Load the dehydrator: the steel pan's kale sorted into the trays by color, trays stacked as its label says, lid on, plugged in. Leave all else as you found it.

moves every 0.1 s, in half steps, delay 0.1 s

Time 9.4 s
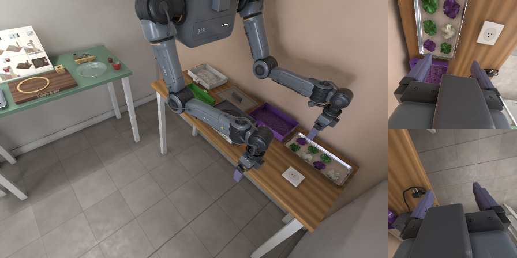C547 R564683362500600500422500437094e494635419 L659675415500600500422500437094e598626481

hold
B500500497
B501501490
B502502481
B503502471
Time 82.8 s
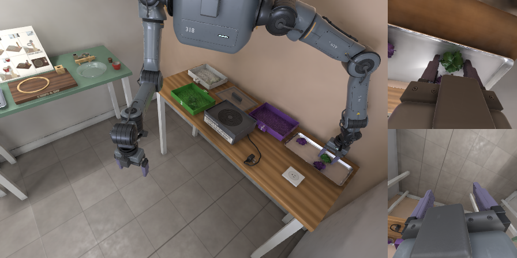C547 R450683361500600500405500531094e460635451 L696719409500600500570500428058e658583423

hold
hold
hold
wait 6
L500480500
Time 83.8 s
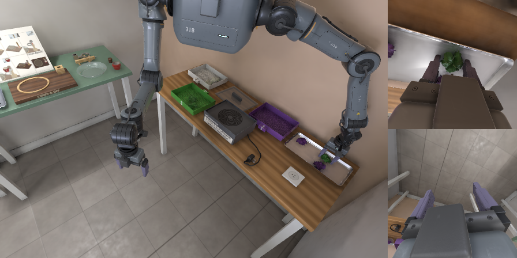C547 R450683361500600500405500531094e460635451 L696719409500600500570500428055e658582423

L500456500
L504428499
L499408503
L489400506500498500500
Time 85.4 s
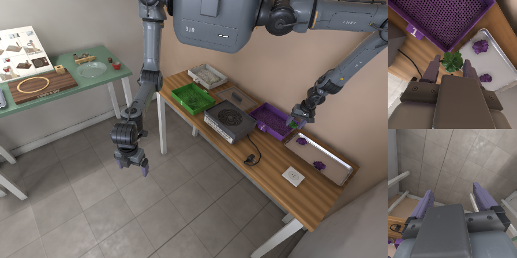C547 R450683361500600500405500531094e460635451 L644688443497599510596505472055e660546416

L394502569505470503500
L393500572507470502500
L393500570506470500500
L392500568506470500500
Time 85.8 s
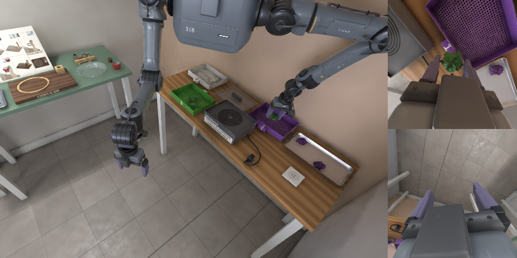C547 R450683361500600500405500531094e460635451 L621688458494599514600507495055e661558419

L393500570507470502500
L393500570507470502500
L394500569506470500500
L392500568506470500500
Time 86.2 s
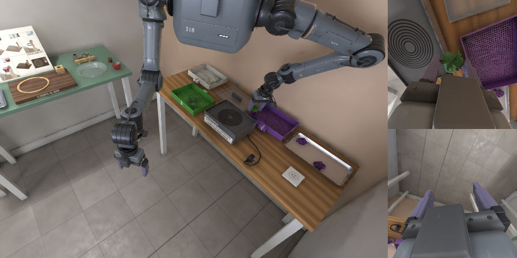C547 R450683361500600500405500531094e460635451 L597688473490598517598507518055e661577427

L393500570506472500500
L393500570504472501500e450606589
L394500569504470501500
L392500568506470500500
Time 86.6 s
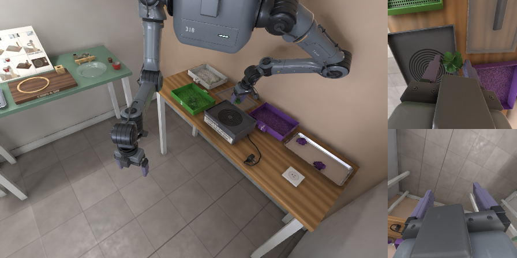C547 R450683361500600500405500531094e460635451 L570688491485597519590505543055e649605450

L394498567506470500500
L392500568506470500500
L394502567506470500500
L400512561504472499500
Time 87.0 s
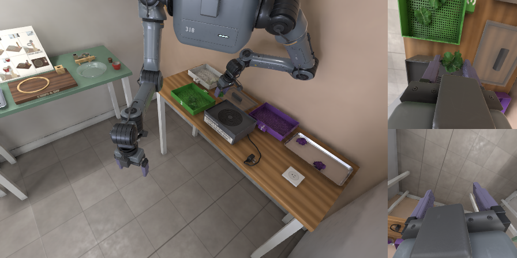C547 R450683361500600500405500531094e460635451 L549688504482596520580503560055e636616467

L411526555504476499500
L436554541504482501500
L463580523503488501500
L486590509
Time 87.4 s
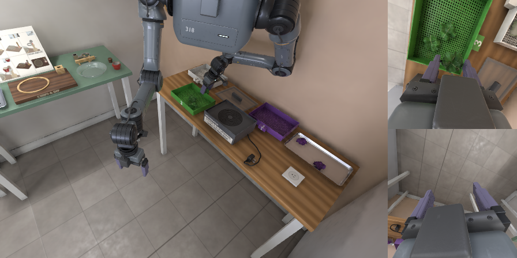C547 R450683361500600500405500531094e460635451 L530694516479596519567500574055e619622481

L497584503
L501564497
L505542496501500502512
L504520499
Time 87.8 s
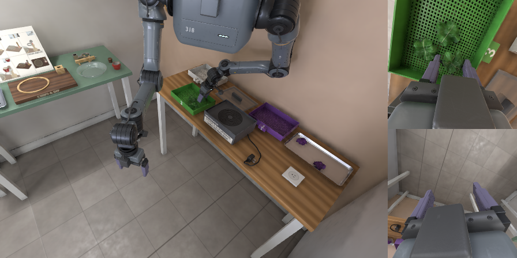C547 R450683361500600500405500531094e460635451 L528712517478596519566500575055e616624481

L502508499
hold
hold
hold
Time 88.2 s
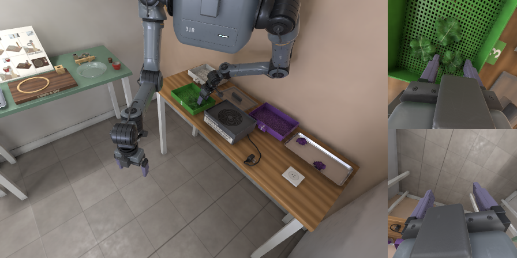C547 R450683361500600500405500531094e460635451 L528715517477596519565500576067e615624481

hold
hold
L500478500
L502454499
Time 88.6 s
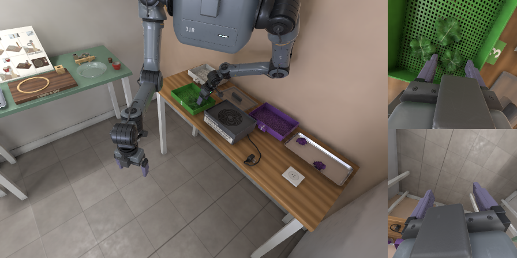C547 R450683361500600500405500531094e460635451 L528714517478596519566500576067e615624480

L503426501
L506408498499502498500
L521406489499506498500
L546422474497510499500
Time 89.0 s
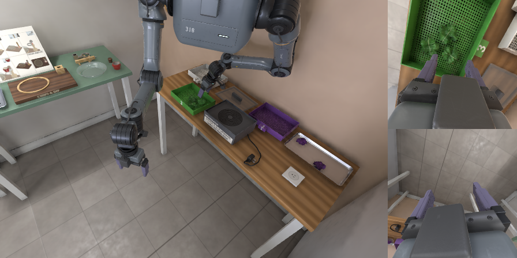C547 R450683361500600500405500530094e460635451 L529697517478596520567500575067e618623481

L578452457495516497500
L602478445493522498500
L614494437491526499500
L616500436493526498500
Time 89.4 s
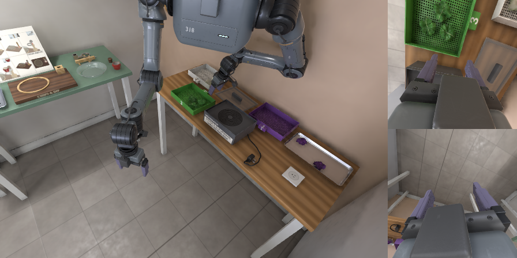C547 R450683361500600500405500531094e460635451 L548687507482596519576502565067e631618472

L614502437493524498500
L616502436492524496500
L614502439493526498500
L614502437493526498500
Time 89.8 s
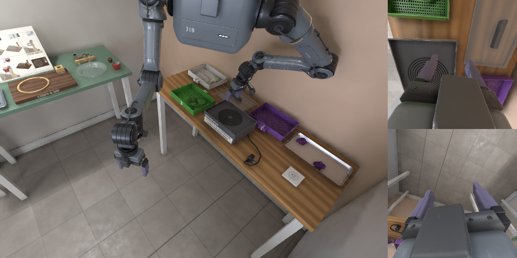C547 R450683361500600500405500531094e460635451 L576688491487598516589504546067e653600447

L616500436493524498500
L616500438493524498500
L614500439493526498500
L614500437493526498500
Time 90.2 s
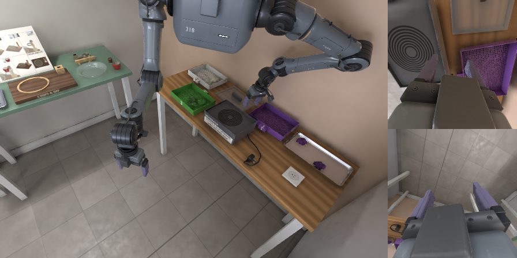C547 R450683361500600500405500531094e460635451 L599688479491599513595504531067e660583433

L614500437493524498500
L614502439493524498500
L614502439493526498500
L614500437493526498500
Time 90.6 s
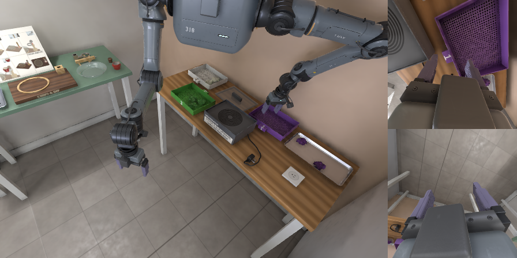C547 R450683361500600500405500531094e460635451 L624688465495599510599504512067e662563422

L614500437493524498500
L614500437492524496500
L614500437492526496500
L612502437493526498500
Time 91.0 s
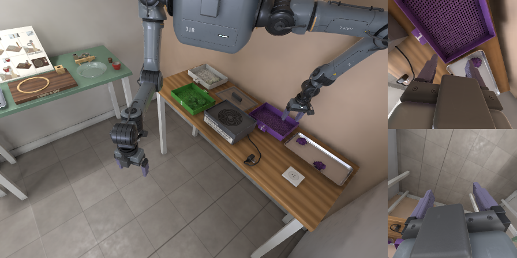C547 R450683361500600500405500531094e460635451 L649688451498600505600502492067e660551417

L602518445495522497500
L585538452495518497500
L553560470496512499500
L528574484497506499500
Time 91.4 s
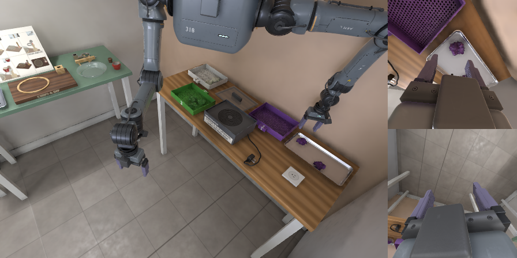C547 R450683361500600500405500531094e460635451 L670694439500600501597501476067e660551416

L509564495
L502542499
L502520499
L500506500
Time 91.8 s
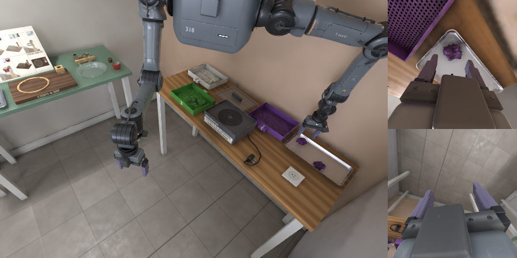C547 R450683361500600500405500531094e460635451 L672706438500600500597500475067e661563420

hold
hold
L498514501
L500530500
L500546500500502500500
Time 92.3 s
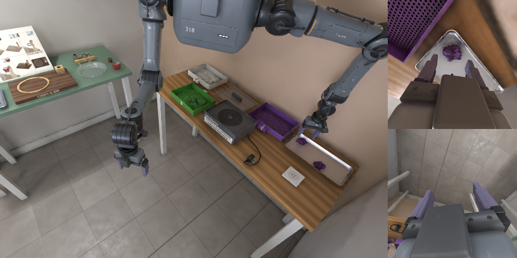C547 R450683361500600500405500531094e460635451 L672707438500600500597500475067e661564421

L500552500
L500544500
L500528500
L502514499
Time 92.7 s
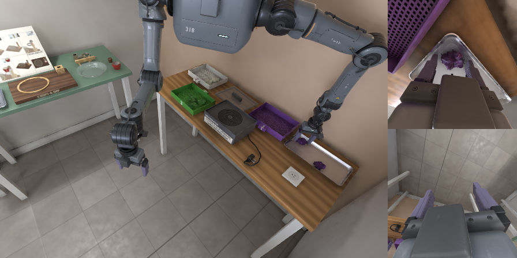C547 R450683361500600500405500531094e460635451 L672718438500600500597500474067e660575424

hold
hold
L500500500
L500500500500500500497
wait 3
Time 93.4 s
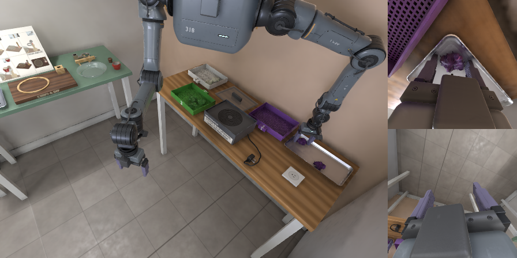C547 R450683361500600500405500531094e460635451 L672719438500600500597500474067e660575424

hold
L500500500500500500497
hold
L500500500500500500497
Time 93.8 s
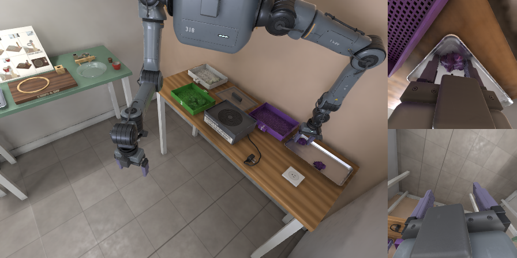C547 R450683361500600500405500531094e460635451 L672719438500600500597500474061e660575424

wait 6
L500500500500500500497
L500500500500500500496
L500500500500500500509
hold
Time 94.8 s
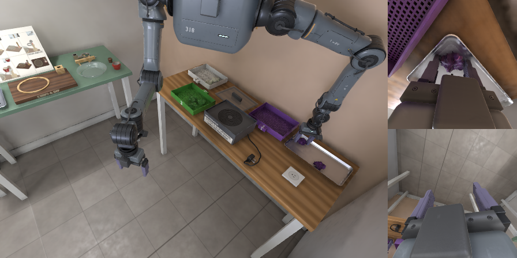C547 R450683361500600500405500531094e460635451 L672719438500600500597500474058e660575424

L500500500500500500497
hold
hold
hold
hold
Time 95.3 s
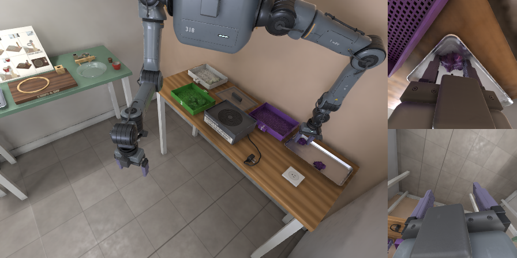C547 R450683361500600500405500531094e460635451 L672719438500600500597500474056e660575424

hold
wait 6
L500478500
L501454502
L499428509500498500500
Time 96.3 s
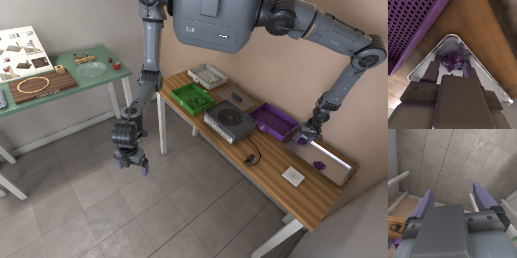C547 R450683361500600500405500531094e460635451 L672715438500600500597500474054e661571423

L488414521500496500500
L473428547500494500500
L460454570500490500500
L448480591501488502500
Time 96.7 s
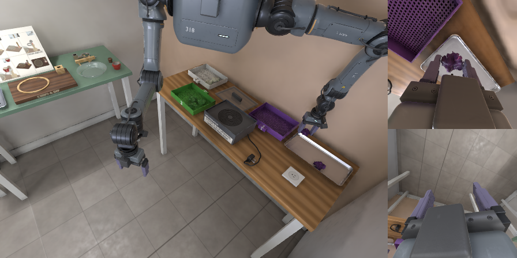C547 R450683361500600500405500531094e460635451 L670701443501600500597499477054e661560420

L449498593500488500500
L450518589500488500500
L456538578500490500500
L470562554500494500500
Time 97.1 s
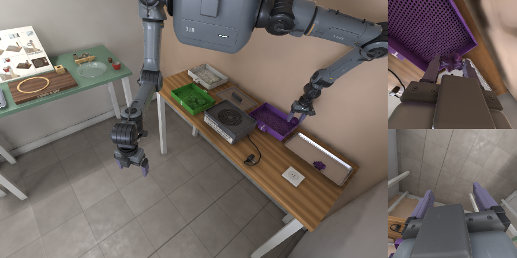C547 R450683361500600500405500531094e460635451 L659700463500600500599500486054e662565424

L484576527500496500500e490576533
L492564509e489558518
L498540501500500500513
L503518501
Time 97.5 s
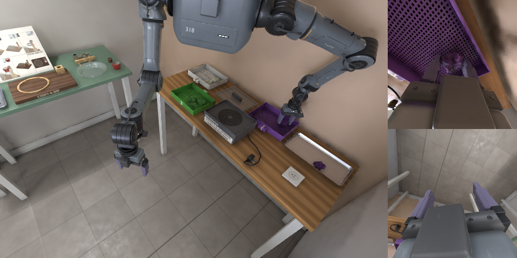C547 R450683361500600500405500531094e460636451 L654715471500600500599500489054e660582431

L502506499
hold
hold
hold
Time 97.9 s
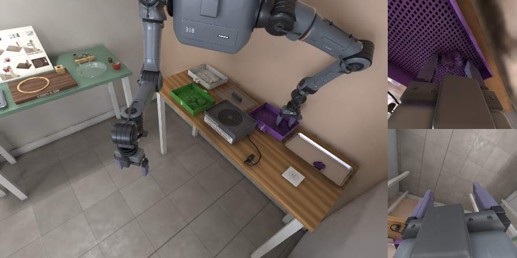C547 R450683361500600500405500531094e460636451 L654716471500600500599500489067e660582432

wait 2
L500482500
L501458497
L508434487
L511424471500502500500
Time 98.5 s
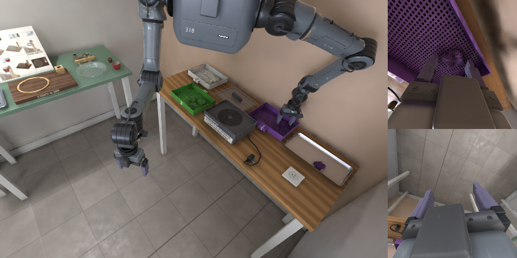C547 R450683361500600500405500531094e460636451 L654712471500600500599500489067e661579430

L520438445500504500500
L528462421501506502500
L532484407501508502500
L535494404500508500500
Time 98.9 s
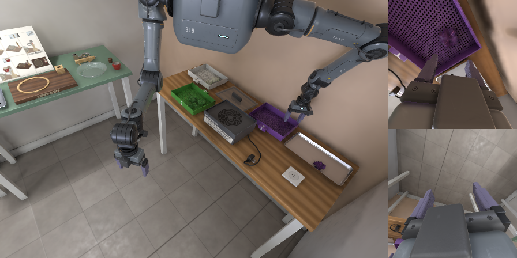C547 R450683361500600500405500531094e460636451 L659698457500600501599500485067e662561421

L537500401500508500500
L538500401500508500500
L537500401500508500500
L535500402500506500500
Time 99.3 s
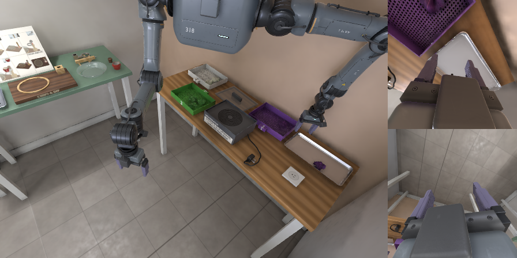C547 R450683361500600500405500531094e460636451 L666698438500600500598500480067e661555418

L537500401500506500500
L537500403500508500500
L535500404500508500500
L532504407500508500500
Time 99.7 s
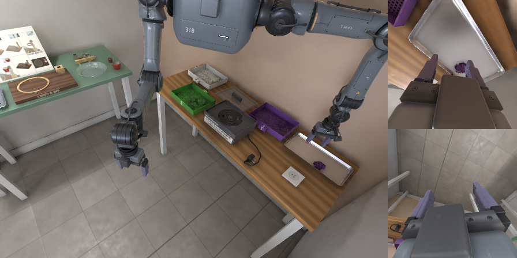C547 R450683361500600500405500531094e460636451 L675698416500600500597500475067e660553417

L528518421500506500500
L521532442500504500500
L511536469
L504532488499502498500
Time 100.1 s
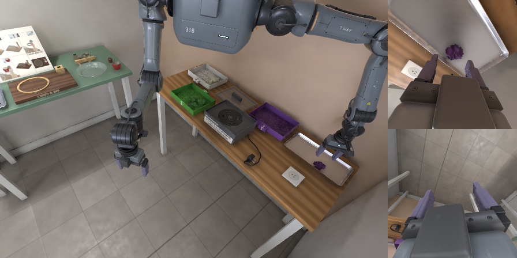C547 R450683361500600500405500531094e460636451 L681703398499600501595501470067e660563417

L501518497
L500506500
hold
hold
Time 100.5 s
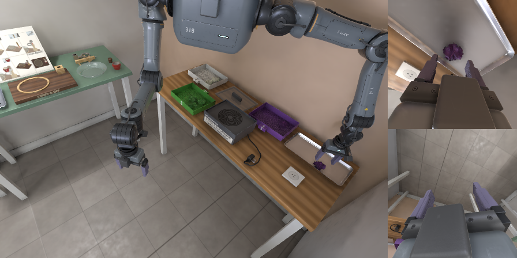C547 R450683361500600500405500531094e460636451 L681706397500600500595500470067e660566417

L501514502
L502530499
L500546500
L500552500498498501500
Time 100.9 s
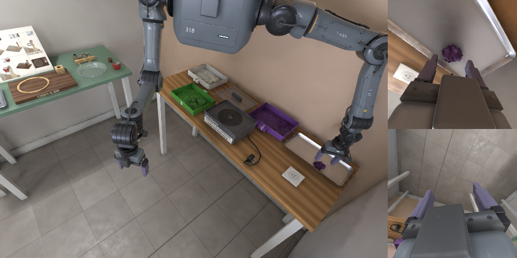C547 R450683361500600500405500531094e460636451 L682711397500600500595500470067e659572418

L500544500
L500530500
hold
hold
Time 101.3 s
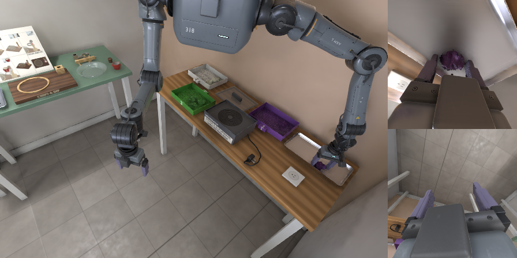C547 R450683361500600500405500531094e460636451 L682719397500600500596500470067e658579419

L501502502
hold
hold
L500500500500500500497
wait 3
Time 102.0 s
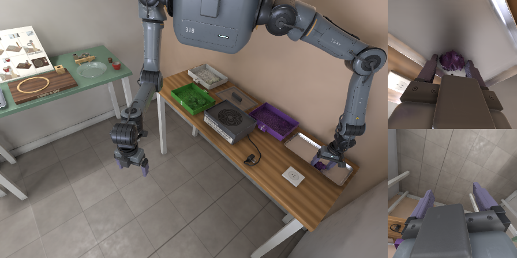C547 R450683361500600500405500531094e460636451 L682719397500600500596500470064e658579419

L500500500500500500497
hold
L500500500500500500497
hold
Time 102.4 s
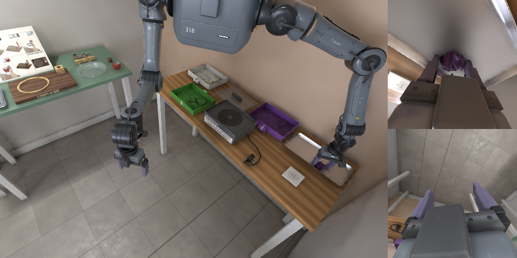C547 R450683361500600500405500531094e460636451 L682719397500600500596500470060e658579419

hold
hold
hold
hold
hold
hold
L500500500500500500497
L500500500500500500509
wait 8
L498478501
L499454503
